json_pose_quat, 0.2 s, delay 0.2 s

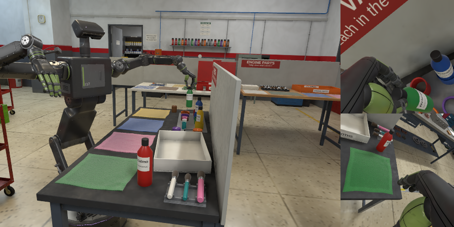R 369 -385 304, 0 0 -100, 100 0 0, 96, tips 15 -12 123, 21 106 124, 4 106 125, -13 107 122, -28 104 102. L 398 642 234, 1 0 -100, -79 -62 -1, 17, tips 15 -29 124, 21 -61 125, 4 -63 125, -12 -56 121, -27 -57 109. Base. Camera 1360 -832 481, -59 76 -25, 78 62 4
{"right": {"position": [0.369, -0.385, 0.304], "rotation": [0.000, 0.707, 0.707, -0.001], "gripper": 0.096, "thumb": [0.015, -0.012, 0.123], "index": [0.021, 0.106, 0.124], "middle": [0.004, 0.106, 0.125], "ring": [-0.013, 0.107, 0.122], "little": [-0.028, 0.104, 0.102]}, "left": {"position": [0.398, 0.642, 0.234], "rotation": [0.002, -0.899, 0.437, -0.003], "gripper": 0.017, "thumb": [0.015, -0.029, 0.124], "index": [0.021, -0.061, 0.125], "middle": [0.004, -0.063, 0.125], "ring": [-0.012, -0.056, 0.121], "little": [-0.027, -0.057, 0.109]}, "base": [0.000, 0.000, 0.000]}

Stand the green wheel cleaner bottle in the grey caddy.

{"right": {"position": [0.369, -0.386, 0.304], "rotation": [0.000, 0.707, 0.707, 0.000]}, "left": {"position": [0.426, 0.577, 0.237], "rotation": [0.003, -0.887, 0.461, -0.004], "gripper": 0.003, "thumb": [0.016, -0.051, 0.117], "index": [0.020, -0.048, 0.120], "middle": [0.005, -0.053, 0.121]}}
